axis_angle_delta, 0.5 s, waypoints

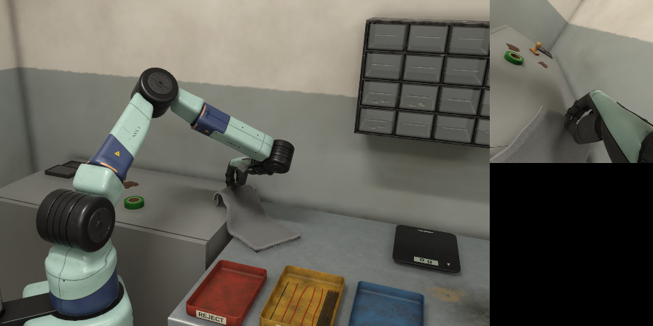R 507 300 61, -10 36 -93, -24 89 38, 0, tips 18 45 122, 23 59 126, 5 57 126, -13 50 122, -28 52 109. Camera -25 -921 624, 40 85 -34, 91 -42 2

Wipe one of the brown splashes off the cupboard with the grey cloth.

position: -1.9 10.2 -0.7; rotation: 0.25 -0.22 -0.94 0.8; thumb: 0.3 3.3 -2.0; index: -0.3 -2.5 -1.1; middle: 0.0 -1.3 -0.7; ring: 0.0 0.0 0.0; little: 0.0 0.1 0.0
